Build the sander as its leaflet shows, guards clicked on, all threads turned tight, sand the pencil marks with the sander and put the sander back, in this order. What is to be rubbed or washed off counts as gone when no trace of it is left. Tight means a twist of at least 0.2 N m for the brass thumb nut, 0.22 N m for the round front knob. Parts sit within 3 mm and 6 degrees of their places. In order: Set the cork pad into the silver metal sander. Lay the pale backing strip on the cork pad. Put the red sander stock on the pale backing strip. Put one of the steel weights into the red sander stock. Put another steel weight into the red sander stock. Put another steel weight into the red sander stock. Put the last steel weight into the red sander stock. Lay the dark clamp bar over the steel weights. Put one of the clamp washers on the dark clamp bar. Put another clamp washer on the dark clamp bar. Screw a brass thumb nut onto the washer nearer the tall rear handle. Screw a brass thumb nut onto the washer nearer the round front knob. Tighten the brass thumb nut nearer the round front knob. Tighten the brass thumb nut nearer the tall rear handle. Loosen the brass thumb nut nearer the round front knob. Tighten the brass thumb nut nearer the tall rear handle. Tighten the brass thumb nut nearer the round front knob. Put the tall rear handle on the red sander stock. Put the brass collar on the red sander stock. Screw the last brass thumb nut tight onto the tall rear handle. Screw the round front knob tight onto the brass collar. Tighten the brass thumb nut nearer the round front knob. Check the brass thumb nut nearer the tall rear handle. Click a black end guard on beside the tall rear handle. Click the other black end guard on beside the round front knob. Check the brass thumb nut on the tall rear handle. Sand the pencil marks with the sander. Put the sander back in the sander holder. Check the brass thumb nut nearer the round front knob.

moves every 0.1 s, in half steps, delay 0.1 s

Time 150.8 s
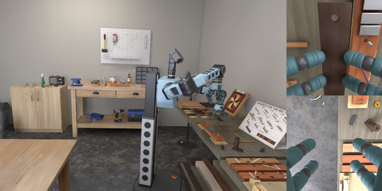C512 R629577588500600500600500507050t519467631i519533631m481533631r481467631e569547547 L668635661500600502400500493020t519518607i519482607m481482608r481519608e647582734

L454544373
L467556417
L481556455
L492540483
hold
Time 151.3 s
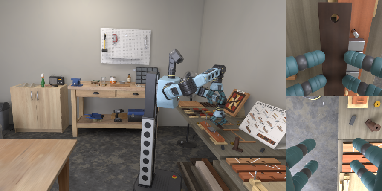C512 R629578588500600500600500507050t519467631i519533631m481533631r481467631e570547547 L662644644500600502400500493020t519518607i519482607m481482608r481519608e646586718

L499510502t500494497i500509495m500511492r500489493
hold
hold
hold
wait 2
L499498504
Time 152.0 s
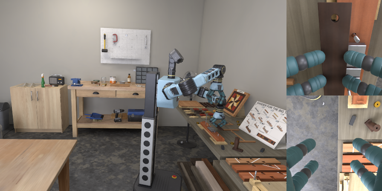C512 R629578588500600500600500507050t519467631i519533631m481533631r481467631e569547547 L662645644501600501400501493020t519518608i519482608m481482608r481519608e646587718

hold
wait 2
L480502519
L461504534
L449508544
L451510543
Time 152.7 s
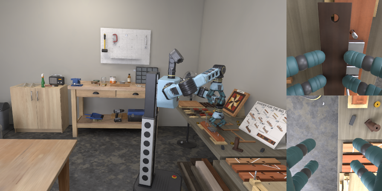C512 R629578588500600500600500507050t519467631i519533631m481533631r481467631e569547547 L659646647501600501400501493020t519518608i519482608m481482608r481519608e646588723

L466508531
L482504517502500500500
hold
hold
hold
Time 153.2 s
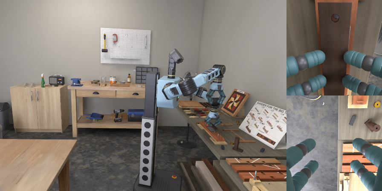C512 R629578588500600500600500507050t519467631i519533631m481533631r481467631e569547547 L653647651501600502400501493020t519518608i519482608m481482608r481519608e645589727

hold
L499502502
L499506502500502500500
L497510503
L496512501
L498512500e500498500
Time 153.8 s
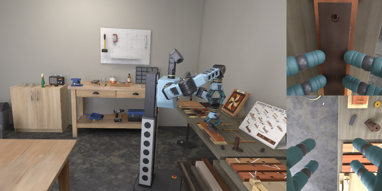C512 R629578588500600500600500507050t519467631i519533631m481533631r481467631e569547547 L653648652501600502400501494020t519518608i519482608m481482608r481519608e645590727

L499512502498500500500i500509495m500512491
L499512502
L499512502
L499512502
L499512502
